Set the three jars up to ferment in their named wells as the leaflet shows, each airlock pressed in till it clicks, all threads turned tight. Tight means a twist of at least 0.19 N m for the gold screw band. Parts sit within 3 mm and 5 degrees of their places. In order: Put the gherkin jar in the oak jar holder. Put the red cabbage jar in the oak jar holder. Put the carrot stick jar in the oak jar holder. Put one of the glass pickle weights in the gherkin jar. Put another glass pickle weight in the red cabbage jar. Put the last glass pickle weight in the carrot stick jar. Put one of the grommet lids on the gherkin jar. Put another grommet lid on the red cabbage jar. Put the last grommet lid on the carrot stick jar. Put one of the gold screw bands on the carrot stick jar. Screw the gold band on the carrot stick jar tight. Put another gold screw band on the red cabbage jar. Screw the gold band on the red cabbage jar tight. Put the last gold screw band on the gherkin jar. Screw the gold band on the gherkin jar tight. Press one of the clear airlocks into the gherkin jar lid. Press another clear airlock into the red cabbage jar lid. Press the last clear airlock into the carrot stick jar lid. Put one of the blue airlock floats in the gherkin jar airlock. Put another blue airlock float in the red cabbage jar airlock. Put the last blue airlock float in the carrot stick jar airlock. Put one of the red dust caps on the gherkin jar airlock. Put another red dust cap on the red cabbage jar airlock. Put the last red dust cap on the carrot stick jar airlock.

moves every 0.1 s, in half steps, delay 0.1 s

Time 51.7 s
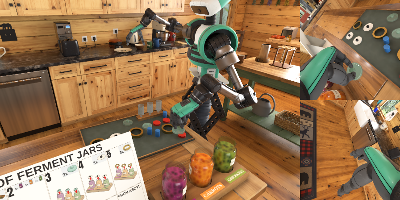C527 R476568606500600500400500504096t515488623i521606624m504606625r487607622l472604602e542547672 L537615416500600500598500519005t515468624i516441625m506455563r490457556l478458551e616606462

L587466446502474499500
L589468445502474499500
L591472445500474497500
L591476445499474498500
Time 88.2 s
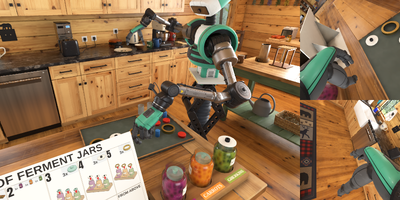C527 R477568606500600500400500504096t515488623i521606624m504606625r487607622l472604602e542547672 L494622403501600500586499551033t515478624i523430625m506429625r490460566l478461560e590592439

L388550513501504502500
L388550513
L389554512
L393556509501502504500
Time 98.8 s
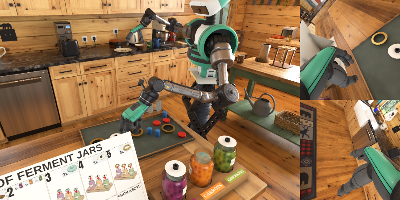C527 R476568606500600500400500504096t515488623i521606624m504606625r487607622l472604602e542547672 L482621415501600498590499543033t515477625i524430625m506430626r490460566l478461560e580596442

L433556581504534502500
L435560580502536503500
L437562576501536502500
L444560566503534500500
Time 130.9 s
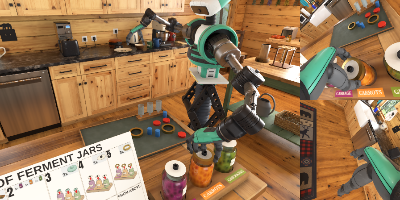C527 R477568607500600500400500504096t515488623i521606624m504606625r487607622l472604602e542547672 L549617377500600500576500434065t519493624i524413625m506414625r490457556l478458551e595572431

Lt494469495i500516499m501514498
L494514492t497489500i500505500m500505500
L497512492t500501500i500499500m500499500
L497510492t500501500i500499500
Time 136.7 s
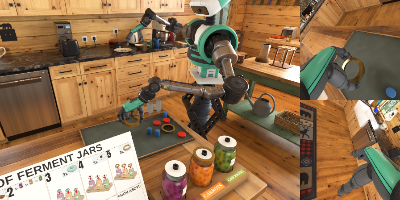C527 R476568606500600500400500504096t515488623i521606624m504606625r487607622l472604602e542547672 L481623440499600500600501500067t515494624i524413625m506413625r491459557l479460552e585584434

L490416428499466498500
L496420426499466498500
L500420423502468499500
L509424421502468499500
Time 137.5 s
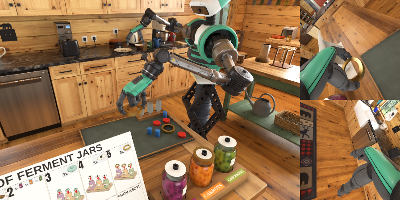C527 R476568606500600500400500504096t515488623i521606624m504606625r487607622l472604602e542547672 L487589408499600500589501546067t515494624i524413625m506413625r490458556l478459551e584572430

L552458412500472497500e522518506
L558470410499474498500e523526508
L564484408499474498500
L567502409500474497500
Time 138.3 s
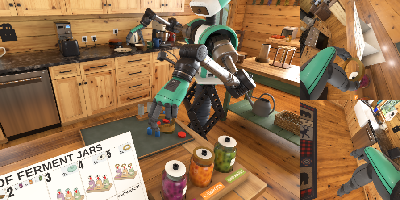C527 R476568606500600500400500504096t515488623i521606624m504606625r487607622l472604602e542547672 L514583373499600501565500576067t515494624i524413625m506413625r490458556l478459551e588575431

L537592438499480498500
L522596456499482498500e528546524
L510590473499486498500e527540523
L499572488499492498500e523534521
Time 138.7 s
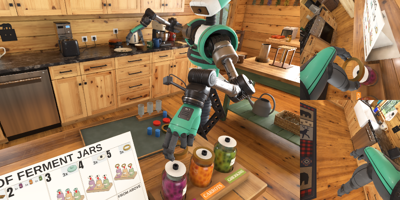C527 R476568606500600500400500504096t515488623i521606624m504606625r487607622l472604602e542547672 L522602361500600500553500585067t515494624i524413625m506413625r490458556l478459551e591583434

L495554496500496500500e520530517
L493532498
hold
hold
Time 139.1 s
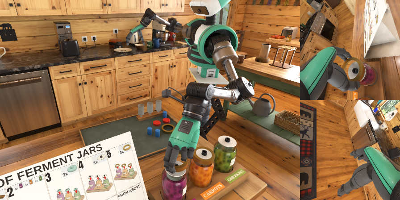C527 R476569606500600500400500504096t515488623i521606624m504606625r487607622l472604602e542547672 L523608361500600500551500586067t515494624i524413625m506413625r490458556l478459551e592585435

hold
L494520495
L495534494
L495536494
L494528495
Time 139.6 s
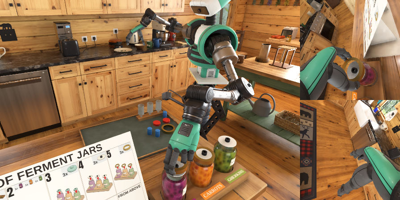C527 R476568606500600500400500504096t515488623i521606624m504606625r487607622l472604602e542547672 L523611361500600500551500586067t515494624i524413625m506413625r490458556l478459551e592586436

L493526498
L493524498
hold
hold
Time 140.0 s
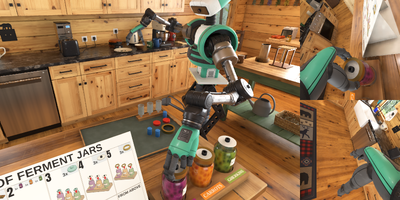C527 R476568606500600500400500504096t515488623i521606624m504606625r487607622l472604602e542547672 L523615361500600500551500586067t515494624i524413625m506413625r490458556l478459551e592588437

L495510496
hold
L495510496502506499500t501479499i499512500m500509499r500499499
L495510496502542499500t501475498i499513499m500511498
L495512496502580499500
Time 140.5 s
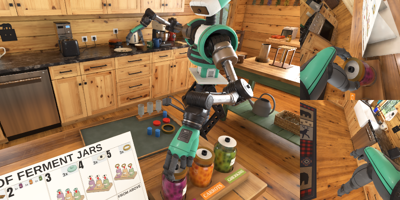C527 R477568606500600500400500504096t515488623i521606624m504606625r487607622l472604602e542547672 L523615361500600500555500584066t515494624i524413625m506413625r490458556l478459551e592588437

L494512495502600499500i499514500m500512499
L492512496501602502500i499514500
L489514495501592502500
L487514492501580502500
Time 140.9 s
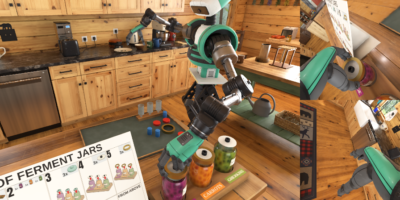C527 R477568606500600500400500504096t515488623i521606624m504606625r487607622l472604602e542547672 L522616361500600500595500531066t515494624i524413625m506413625r490457556l478459551e589582434

L487514489500568500500
L491514487500544500500
hold
hold
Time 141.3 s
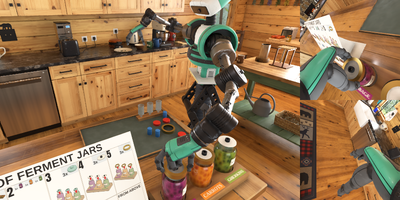C527 R477568607500600500400500504096t515488623i521606624m504606625r487607622l472604602e542547672 L522616361500600499600500493066t516495624i524413625m506414625r490457556l478459551e578571430

hold
L492512489t500479499i499510500m500509499
L492510489t500492500i500504500m500503500
L491508487t500501500i500499500m500499500
L492508489502498499500i500499500
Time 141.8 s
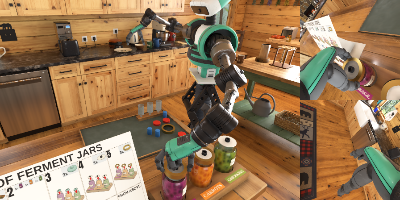C527 R477568606500600500400500504096t515488623i521606624m504606625r487607622l472604602e542547672 L522616361499600499600500492067t515495624i524413625m506413625r490457556l478459551e578571430

L490508493502476499500t500501500i500498500m500498500e542540509
L492508493502450499500t500501500i500498500m500498500e563568521
L501504492502432499500t501502500i500496500m500495500r500500501l500500501
L501500494500416500500r500500503
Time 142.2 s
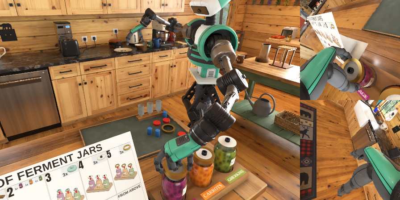C527 R476568606500600500400500504096t515488623i521606624m504606625r487607622l472604602e542547672 L522616361500600500600500509073t514499624i524411625m506411625r490457556l478459551e582577431

L498502497500402500500t500501500r500501503l501502505
L496504498500394500500i500499500r500502506l500501503
L492506499500392500500t500499500r500501504l501502504
L489508498500390500500r500500504l501502503
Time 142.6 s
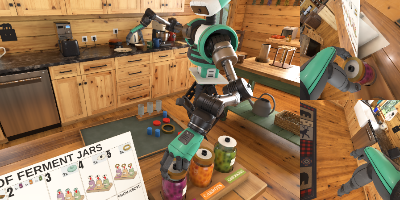C527 R477568606500600500400500504096t515488623i521606624m504606625r487607622l472604602e542547672 L523616361500600500573500568078t515500624i524408625m506407625r490459560l478460555e591587437

L489506498502392499500r500500502l501501503
L490506497500426497500r500500502
L490506497499468498500r500500502
Ll500499501
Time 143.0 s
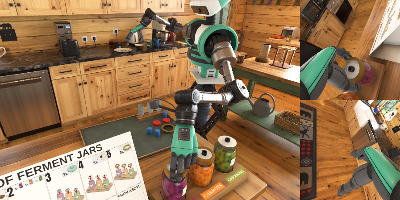C527 R476568606500600500400500504096t515488623i521606624m504606625r487607622l472604602e542547672 L523616361500600500512500599077t515499624i524407625m506407625r490459564l479462558e587589437

L493506498502500499500r500501501
L493504498502500499500
hold
Lt500497500i500501500m500502500
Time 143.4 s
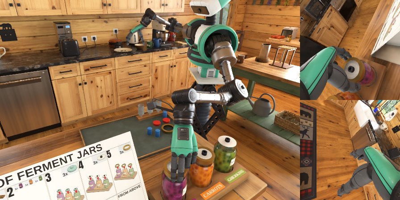C527 R477568606500600500400500504096t515488623i521606624m504606625r487607622l472604602e542547672 L523615361500600500509500600077t515499624i524407625m506407625r490460566l479461559e586588437

Lt500493500i500505500m500505500
L490506497
Lt500494500i500505500m500505500
L492508496503504500500t500496501i500501500m500501500
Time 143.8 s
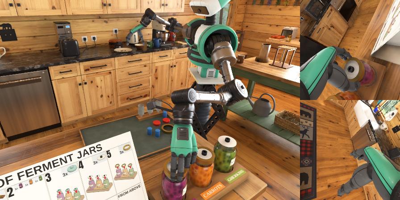C527 R476568606500600500400500504096t515488623i521606624m504606625r487607622l472604602e542547672 L523616361500600500509500600069t515495624i524411625m506411625r490460566l479461559e586588437

L492510496503536500500t501487500i500505500m500505499r500500498l500500499
L493510498500576500500t501478499i499510500m500509499r500500497l500500497
L495510496500602500500t502474498i499512500m500511499r500500497l501500497
L496510495501610502500r500500497
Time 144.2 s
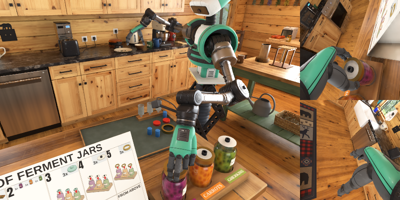C527 R476568606500600500400500504096t515488623i521606624m504606625r487607622l472604602e542547672 L522616361500600500533499594067t515493624i524411625m506412625r490460564l478461558e589589437

L495510494501612502500i499513500m501513498r500500497l501499498
L492512493501610502500t501476497r500500497l500500498
L490512493501598502500t500476497r500500497l500500498
L487514492501584502500m500512499r500499497l500500498
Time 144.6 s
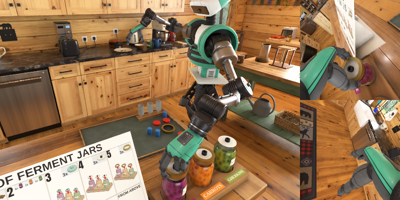C527 R477568606500600500400500504096t515488623i521606624m504606625r487607622l472604602e542547672 L523616361501600500590499544066t516493625i524412625m506412625r490460561l479460555e589584434

L487514489500572503500
L491512487500552503500t500474497m500511499r500499498l500499498
hold
hold
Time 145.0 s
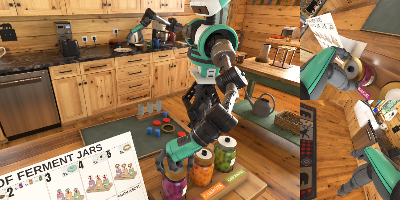C527 R477568607500600500400500504096t515488623i521606624m504606625r487607622l472604602e542547672 L523616361500600499600500493066t516493624i524412625m506413625r490459557l478459552e577571430

L491512487502502499500r499499499l500499499
hold
hold
Lt499476498i499511500r500499500
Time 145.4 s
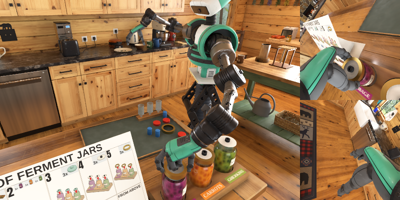C527 R477568606500600500400500504096t515488623i521606624m504606625r487607622l472604602e542547672 L523616361500600499600500492066t516493624i524412625m506413625r490458556l478458551e576571430

L491510487t499488500i500505500m500505500
L491508487t501500500i500499500m500499500r500501500
Lt500501500r500501500
L491508487503496500500t500501500i500498500m500498500
L490508493503474500500t500501500i500498500m500498500e544544510
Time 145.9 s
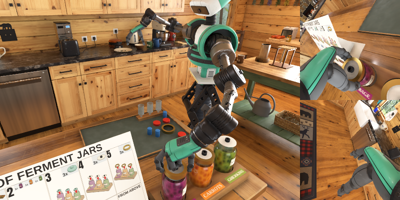C527 R477568606500600500400500504096t515488623i521606624m504606625r487607622l472604602e542547672 L522616361500600499600500492070t516496624i524411625m506411625r490459556l478458551e577571430

L491506494502450499500t500502500i500496500m500496500e568572522
L501502492499432498500t501502500r500501502l500501501e576578529
L501500494499416498500i500499500r500501506l501502505
L499502496500402500500r500501505l500501504
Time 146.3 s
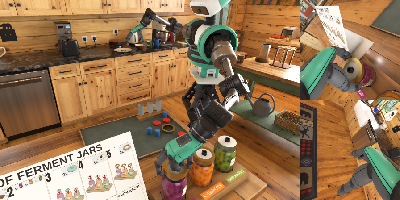C527 R477568606500600500400500504096t515488623i521606624m504606625r487607622l472604602e542547672 L522616361500600500596500528077t516500624i524407625m506408625r490459558l478459552e584581433

L496506498500394500500t499499500l500501502
L493506498500390500500r500500502l500500502
L490506497500390500500r500500502
L489506498500394500500r500500502
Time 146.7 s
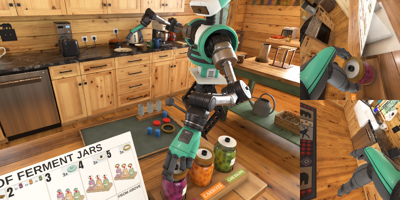C527 R477568606500600500400500504096t515488623i521606624m504606625r487607622l472604602e542547672 L523616361500600500550500587077t515499624i524407625m506407625r490460562l478460556e591590438

L489506498500426497500r500500502l501500502
L490506497500466497500r500500502
Lr500500502
Ll500500501
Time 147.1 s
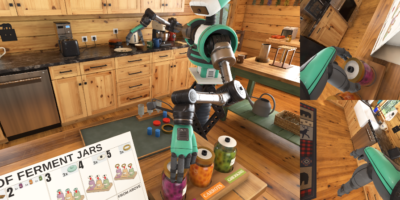C527 R476568606500600500400500504096t515488623i521606624m504606625r487607622l472604602e542547672 L523616361500600500508500600077t515499624i524408625m506407625r490460565l479460558e585590438

Lt500497500i500501500m500502500l500501501
L493504498t500493500i500505500m500505500
L490504497
Lt500494500i500505500m500505500
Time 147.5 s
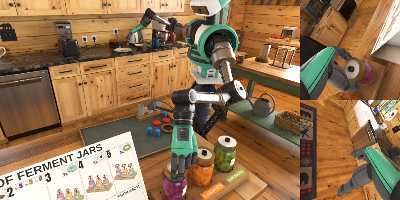C527 R477568606500600500400500504096t515488623i521606624m504606625r487607622l472604602e542547672 L523616361500600500509500600070t515495624i524410625m506411625r490460566l479461559e585590438

L492506496500504500500t500496501i500501500m500501500
L493508498501536502500t501487500i499505500m500505499r500499498l500499499
L495508496503576500500t502478499i499509500m500509499r500500497l501500497
L496508495500602500500t502474497i499512500m501512498r500500497l501499497
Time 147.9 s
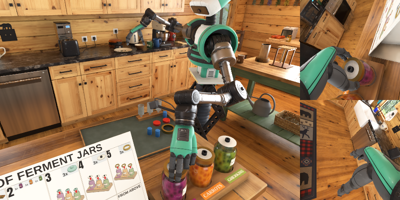C527 R476568606500600500400500504096t515488623i521606624m504606625r487607622l472604602e542547672 L523616361500600501534499594067t515493624i524411625m505412625r490460564l479461558e588590438

L495508494500610500500t501476498r500500497
L495508494501610502500t501476498i499513500m501513499r500500497l501500498
L492510493501610502500r500500497l500500498
L490510493501598502500t500476497r500500497l500500498
